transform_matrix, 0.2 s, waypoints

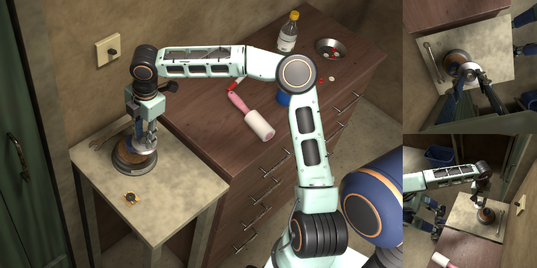R 556 -76 1050, -1 0 -100, -97 23 1, 35. Camera 82 629 2141, 25 -58 -78, -86 -51 10
matrix: -0.231 -0.973 -0.007 0.556 -0.973 0.231 0.004 -0.076 -0.002 0.008 -1.000 1.050; gripper: 0.035

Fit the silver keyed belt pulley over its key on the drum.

matrix: -0.271 -0.963 -0.008 0.560 -0.963 0.271 0.007 -0.074 -0.005 0.009 -1.000 1.054; gripper: 0.022
